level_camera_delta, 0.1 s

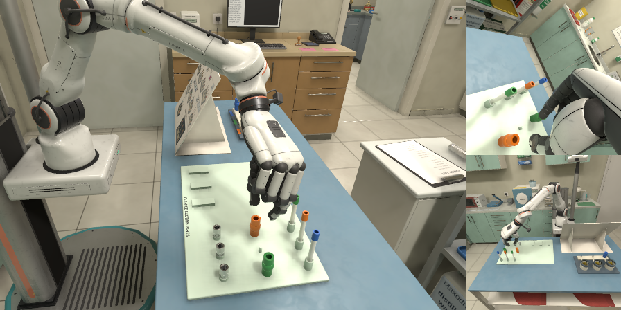R 83 422 497, -20 96 -19, 63 -2 -77, 17, tips 21 39 176, 22 94 179, 9 62 105, -14 57 94, -30 56 84. Base. Camera 541, 2 52 86, 100 -4 0

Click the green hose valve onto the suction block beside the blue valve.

R505519451499500499499t500500500i500499500m500500500r500500499l500500499 B500500500
